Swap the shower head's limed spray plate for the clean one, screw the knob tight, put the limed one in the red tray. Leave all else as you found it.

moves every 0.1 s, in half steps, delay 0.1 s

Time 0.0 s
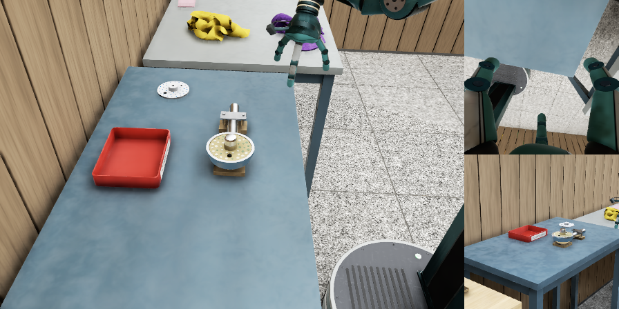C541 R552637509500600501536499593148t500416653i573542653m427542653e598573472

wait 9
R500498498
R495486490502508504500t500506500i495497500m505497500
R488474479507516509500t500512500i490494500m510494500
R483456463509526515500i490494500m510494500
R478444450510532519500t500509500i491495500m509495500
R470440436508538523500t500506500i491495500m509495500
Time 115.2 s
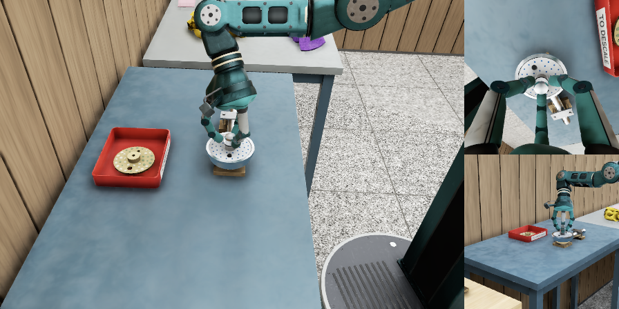C541 R503632421500600500446500584025t500480653i518511653m482510653e558561431

R500500500500504500500t500505497i495497497m506496496
R500500500500538500500t500510495i490494494m511493493
R500500502500576500500m511493495
R500500502500598500500
R500498500500606500500t500510496m511493495
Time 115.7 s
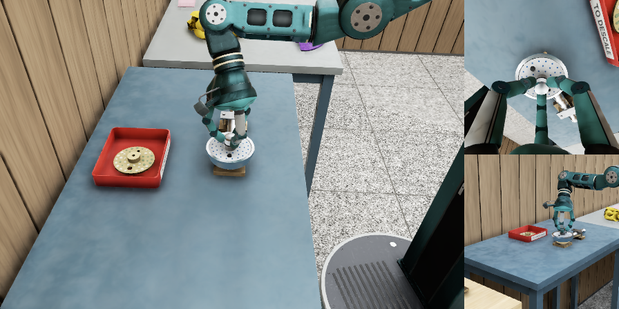C541 R503632421500600500478500598021t500481653i516509652m484509652e566572432

R500498500500610500500t500511495i489494494m512493493
R500500502502610500500t500512495i487492494m514492493
R500498502502608502500
R500498500502606502500t500511495i489493494m512492493
R500498500500580502500t500505498i495497497m506496497
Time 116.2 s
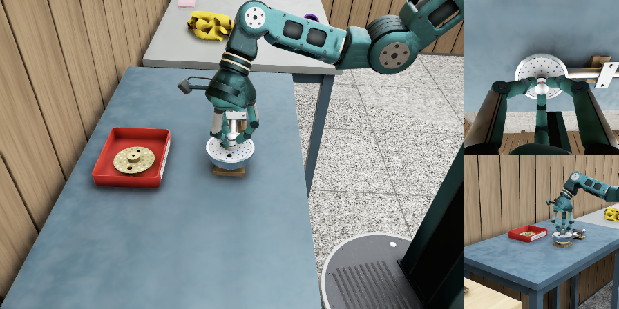C541 R503632421501600500564499577021t500481652i516509652m484509652e579583429

R500498500500540502500t500499500i500500499m500500499
R500498500500512500500i501500500m499501500
Rt500498500i501501500m499501500
Rt500498500i502501500m499501500
Rt500496500i503502500m497501500
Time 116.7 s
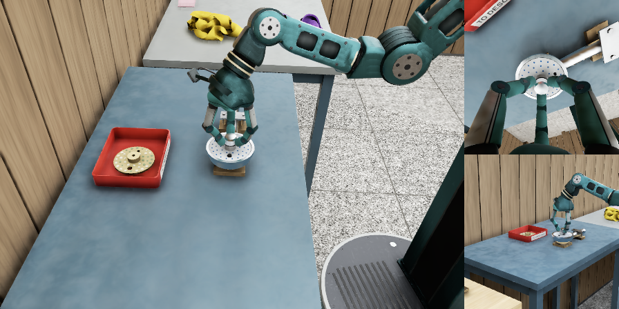C541 R503632421500600500588500547026t500479653i518510652m481511653e583586427

Rt500491500i508505500m492505500
Rt500491500i508505500
hold
hold
R502500500500454500500
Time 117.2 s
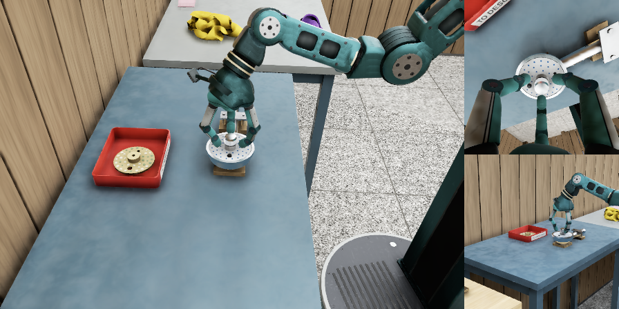C541 R503632421500600500588500547044t500469653i526515652m474515653e583586427

R502500500500408500500
R498500502500392500500
R498500502500392500500
R498500502498390500500
R498500500498390500500t500504500i498499500m503498500
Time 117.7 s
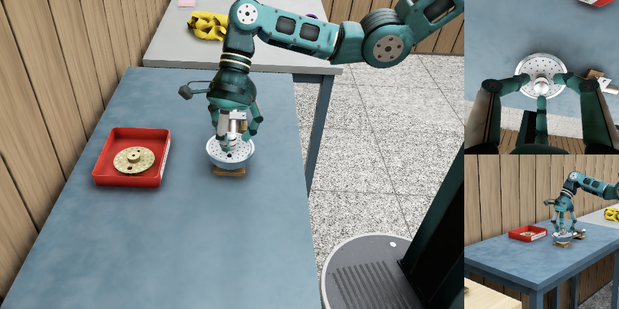C541 R503632421500600500513500599045t500469653i527516652m473516653e571576431

R498498500500394500500t500509500i493496500m508495500
R498498500500400500500t500513500i490494500m511493500
R500498498500432500500t500512500i490494500m511494500
R502500498500470500500t500506500i495497500m506497500
Rt500500499i495497500m501499499
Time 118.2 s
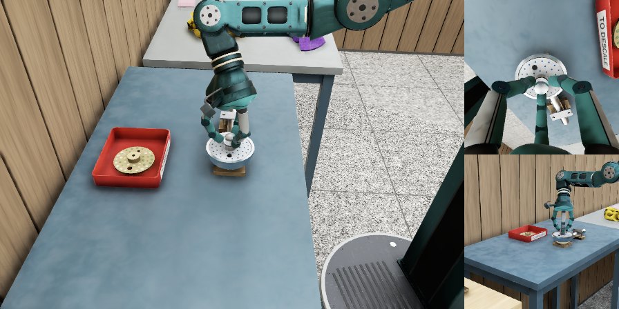C541 R503632420500600500445500584024t500480654i518510653m482510654e558561431

R500500502500502500500t500505498i496498498m506496497
R498502502500534500500t500510496i491495495m511494494
R498502500500574500500t500511496i490494494m512493494
R500500500500596500500m512493494
R500500502500606500500t500511495i489494494m513492493
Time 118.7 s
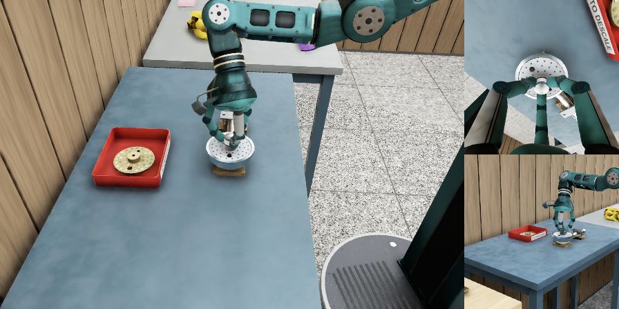C541 R503632421500600500477500597021t500481653i516509652m484510653e562567431

R500500502500608500500t500510496i490494495m512493495
R500498502500610502500t500511495i489493494m513492494
R500498502500610502500t500512495i488493494m514492493
R500500500500608500500
R500498500500582500500t500506498i494496497m507496497
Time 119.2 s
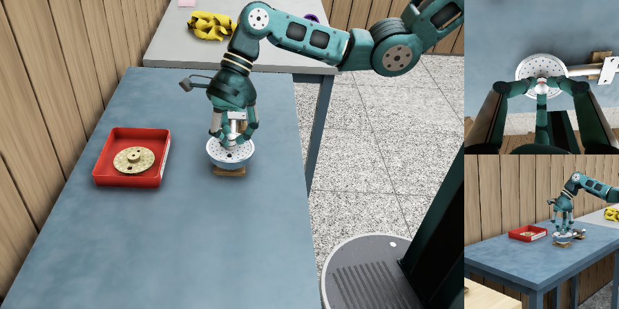C541 R503632421501600499570500571020t500481653i516509652m484509653e579583429

R500498500502542502500t500499500i501500500m499500500
R500498500502516500500
Rt500498500i501501500m499501500
R500500500500470500500t500498500i502501500m499501500
R502502500500426500500t500497499i503502499m498501499
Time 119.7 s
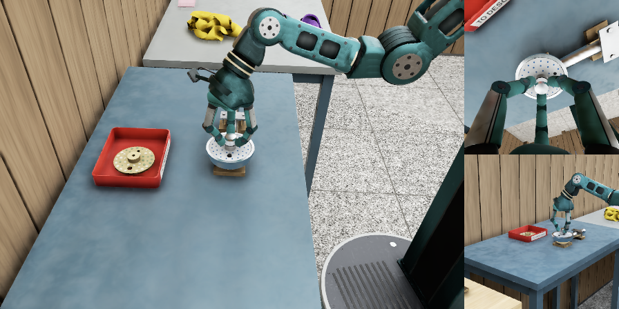C541 R503632421500600500587500549025t500479653i518510653m482511654e583586427

R500500502500398500500t500492499i508504499m492505499
R498500502500390500500t500490499i508505500m491505499
R498500500498390500500
R500500500498392500500t500499500i501500501m499500500
R500498500500392500500t500509500i494497500m508495500
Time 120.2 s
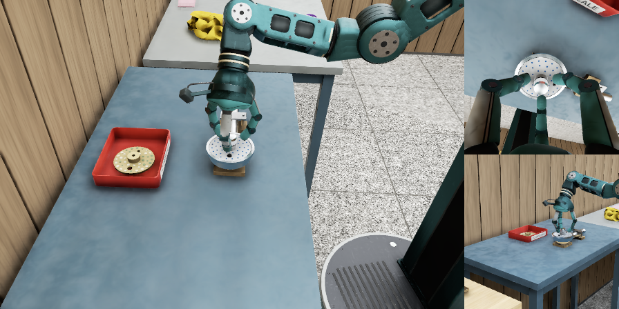C541 R503632421500600500510500599045t500469652i526515652m473515652e572578431

R498500500500396500500t500511500i490494500m510494500
R498498498500418500500t500512500i489494500m511494500
R500498498500456500500t500501500i498499499m503499499
R502500500500486498500t500503498i496498497m505497497
Rt500505496i494496495m509495494
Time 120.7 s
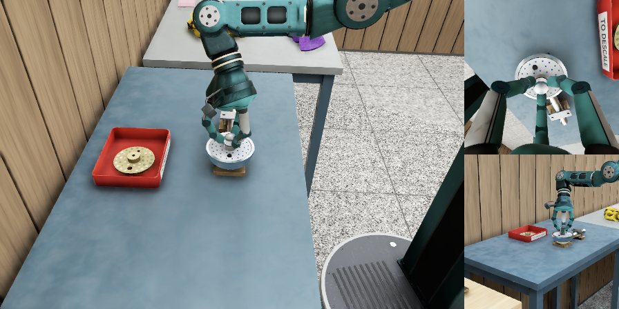C541 R503632421500600500444500583025t500479652i518510652m482510652e557560431

R500500500500520500500t500506497m508495496
R498500500500558500500t500506498i492495497m508495497
R500500500500588502500
R500498500500602502500t500507498
R500500500500608500500t500508497i492495496m510494495
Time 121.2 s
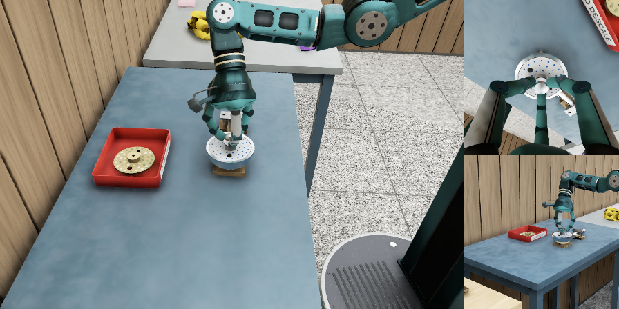C541 R503632421500600500488500599022t500480652i517510651m484509652e564570432

R500500500500608500500t500509496i490494495m511494494
R500500500500608500500t500509496i489494495m512493494
R500500500500608500500
R498498500500596502500t500506498i493496497m508496497
R498498500500560502500t500501499i498499499m502499499
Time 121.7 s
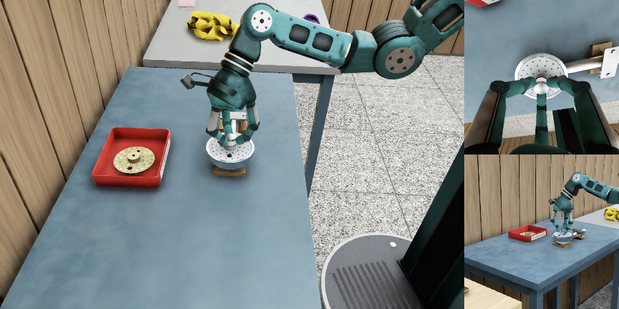C541 R503632421501600500578500563021t500480652i516509651m484509652e580584429

R498498500502524500500t500499500i501500500m499500500
R498500500502506500500t500498500i501501500m499501500
Rt500498500i502501500m499501500
Rt500497500i502501499m499501499
Rt500493500i506504500m494503499
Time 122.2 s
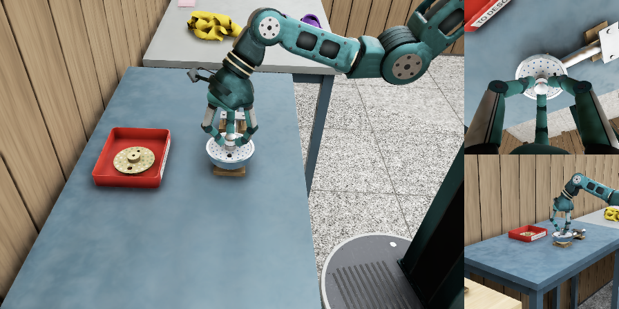C541 R503632421500600500588500547027t500478652i518511652m481511653e583586427

Rt500492500i508504500m491505499
Ri507504501m493504500
Rt500496501m496502501
R502500500500484500500
R502500500500442500500
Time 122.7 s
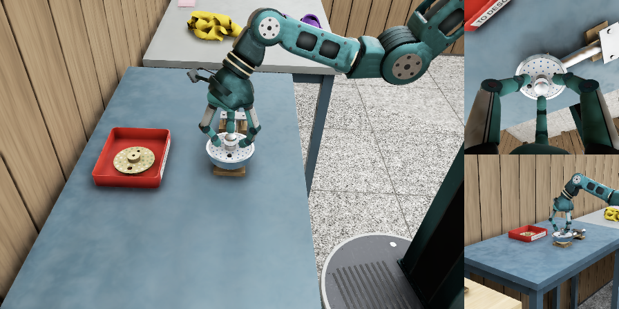C541 R503632421500600500587500549044t500469652i526515652m473516652e583586427

R500500502500406500500
R498500502498392500500
R498500500498390500500
R498500500500390500500
R498498500500392500500t500505500i497498500m504498500
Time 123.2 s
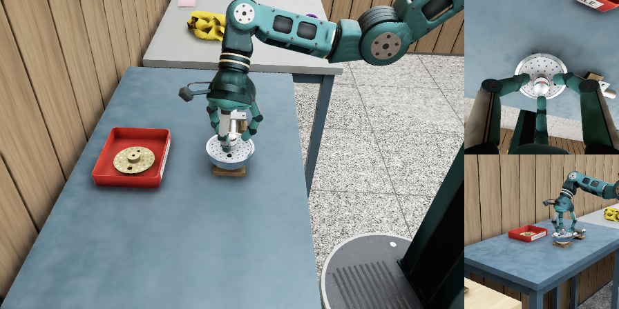C541 R503632421500600500517500599045t500469653i526515652m473516652e573579431

R498498500500396500500t500511500i492495500m509495500
R500498500500408500500t500513500i490494500m510494500
R502500498498444500500t500512500i490494500m511494500
R500500500498478500500t500506500i496498500m505497500
Rt500500499m500500499
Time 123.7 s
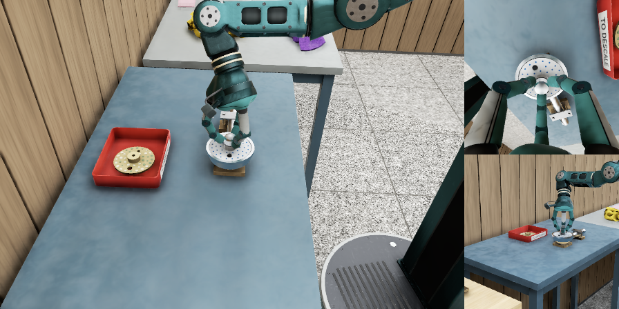C541 R503632421500600499444501583023t500481654i517510653m482510654e557560431

R500500500502510500500t500506497i495497497m506496496
R500500500502546500500t500511495i489494495m512493494
R500500502500582500500t500511496i490494495m511494495
R500500502500600500500t500510496m511494495
R500500502500606500500t500511495i489494494m512493494
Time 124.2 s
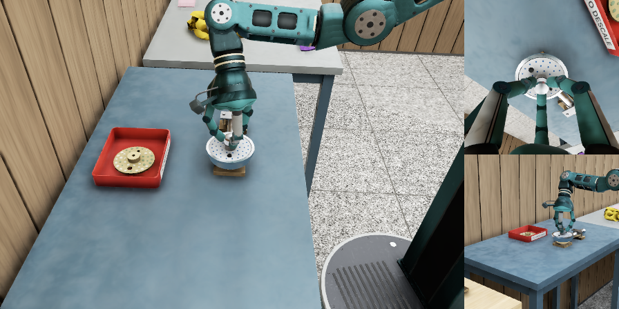C541 R503632421500600500483500598021t500481653i516509652m483510652e564569431

R500500502500610500500t500512494i488493493m513492493
R500500502500608502500i487492493
R500498500502608502500
R500498500502604500500t500510496i490494495m511494495
R500498500500572502500t500504498i496498498m504498498
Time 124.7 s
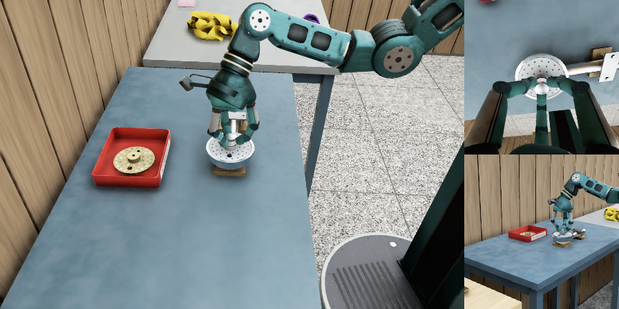C541 R503632420501600500574499567021t500482652i516509652m483510652e580584429

R500498500500534502500t500499500i501500500m499500500
Rt500499500
R500498500500496500500t500498500i501501500m499501500
R502500500500458500500t500498500i502501500m499501500
R502500500500416500500t500494500i504502500m496502500
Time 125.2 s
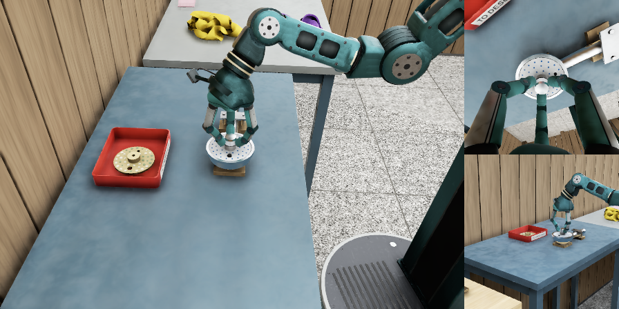C541 R503632421500600500582500558026t500479653i518511652m481511653e582586428

R500500502500394500500t500489500i509505500m491505500
R498500502500390500500m492504500
R498500500500390500500
R498500500500390500500t500505500i497498500m503498500
R500500500498394500500t500512500i491495500m509495500
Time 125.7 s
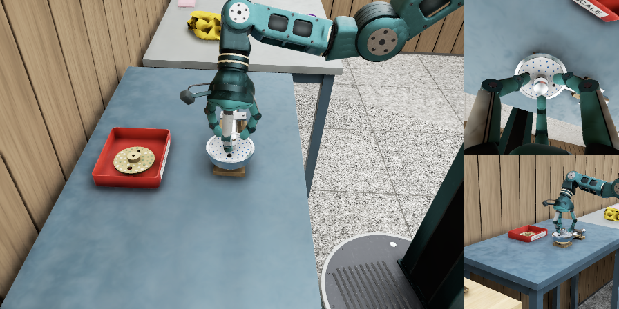C541 R503632421500600501494499600044t500469653i526515653m474515653e568573432

R500498498498400500500t500513500i490494500m511494500
R500498498500428500500t500506500i492495500
R500500498500466500500t500504498i496498498m504497498
Rt500507496i493496495m507496495
Rt500508495i492495494m509495494
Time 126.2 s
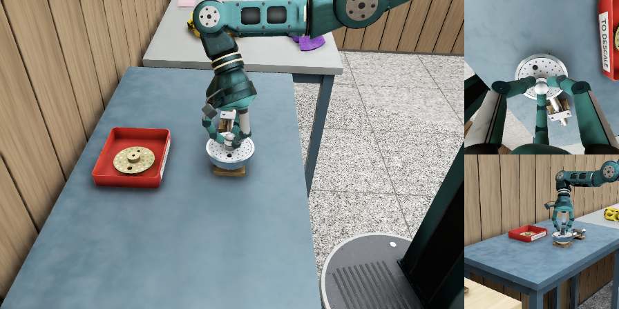C541 R503632421500600500444500583023t500480653i517510652m482510653e558560431

R500500502500530500500t500506497i494496496m507496496
R500498502500570500500
R500496502500594500500t500505498i495497498
R500498500500604500500t500506498i494496498m507496497
R500498500500608500500t500507497i492496497m509495496
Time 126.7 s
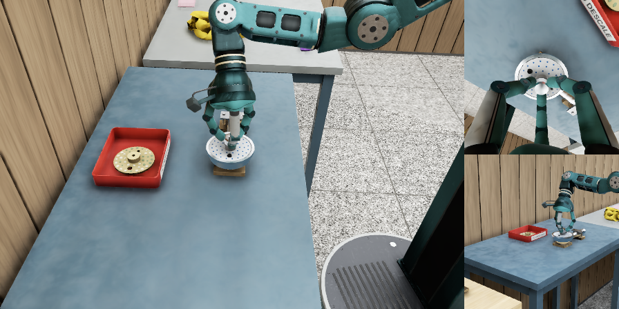C541 R503632421501600500504500600022t500481652i517510651m483510651e569575432

R500498500500610500500t500508496i491495495m510494495
R500498500500610500500t500509496i490494495m511494495
R500498500502608500500
R500496500502586502500t500504499i495497498m505497498
R500496500500546502500t500499500i500500501m501500500
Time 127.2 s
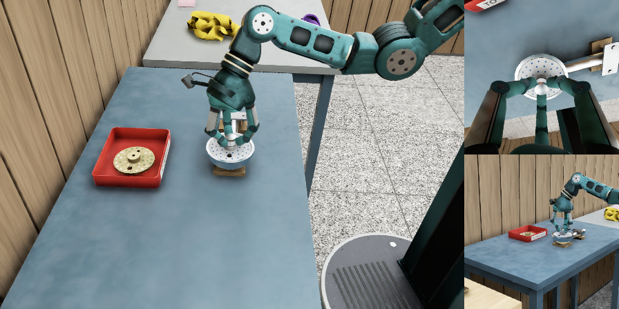C541 R503632421501600500581499559021t500481651i516509651m483510651e581585428

R500498500500516502500i501500500m499500500
R500498500500504500500t500498500i501501500m499501500
Rt500498500i502501499m499501499
Rt500497500i502501499m498501499
Rt500491500i508504500m492505500
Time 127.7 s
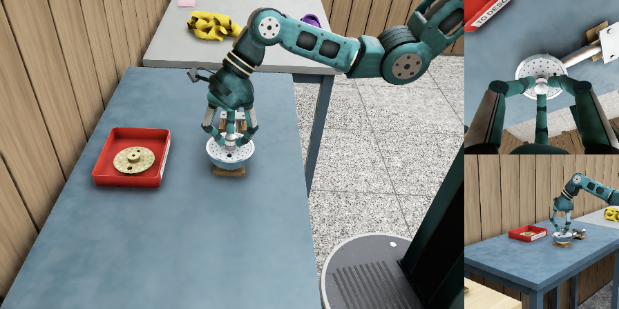C541 R503632421500600500588500547027t500478652i519511651m480511652e583586427

hold
Rt500493500i507504501m494503501
hold
R500500500500476500500
R502502500500432500500
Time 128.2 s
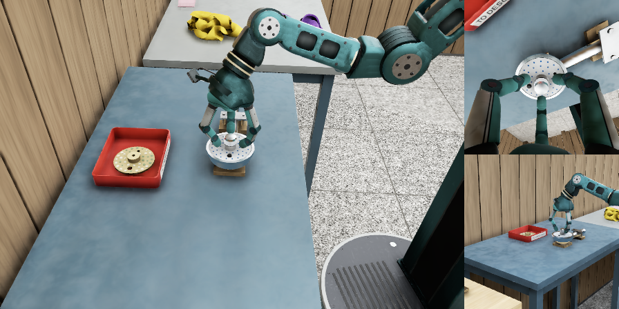C541 R503632421500600500587500549045t500469652i526515652m473516652e583586427

R500500500500402500500
R498500502500392500500
R498500502500390500500
R498500500498390500500
R498498500498392500500t500504500i496498500m505497500
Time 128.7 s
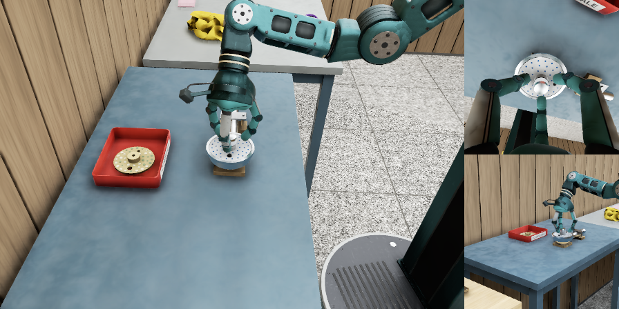C541 R503632421500600501512499599045t500469652i527515652m473516652e573578431

R498498500500398500500t500510500i491495500m509495500
R500498498500414500500t500511500i490494500m510494500
R502500498498452500500t500511500i490494500m510494500
R502500500500484500500t500501500i497498499m503498499
Rt500504498i494496497m508496496
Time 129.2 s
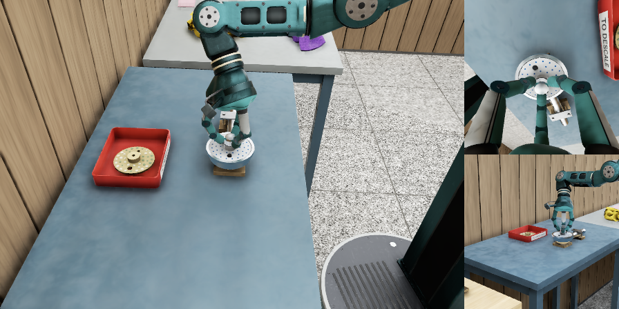C541 R503632421500600499445500583023t500480652i517510653m482510653e558560431

R500502500500514500500t500506496i492495495m509495494
R498500500500550500500m508495496
R500498500500582500500t500505498i493496496
R500498500500600500500i494496497
R500498500500606500500
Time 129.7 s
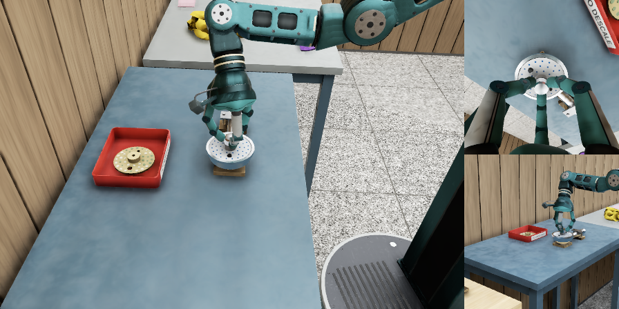C541 R503632421500600500484500599022t500480651i516509651m483510652e564569431

R500498500500608502500t500506497i492495496m509494495
R500498500500610502500t500508497i491494496m511493495
R500498500500610500500i490494495m512493494
R500498500500602500500t500506497i492495496m509495495
R500498500500566502500t500502499i497498499m503498499
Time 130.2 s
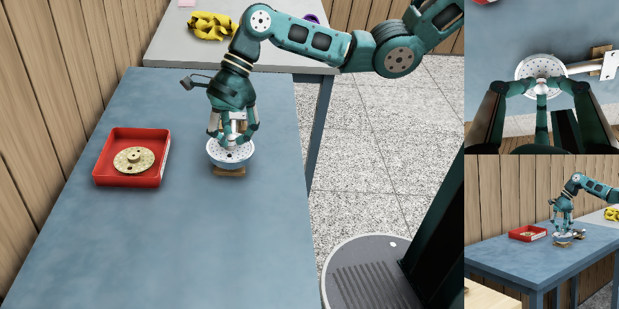C541 R503632421501600500576499565021t500481651i516509651m483510652e580584429

R500498500500528502500t500499500i501500500m499500500
R500498500500508500500t500498500i501501500m499501500
R500498500502494500500t500498500i502501500m499501500
R500500498502454500500t500497500i502501500m498501500
R500502498500414498500t500494500i506503500m495503500
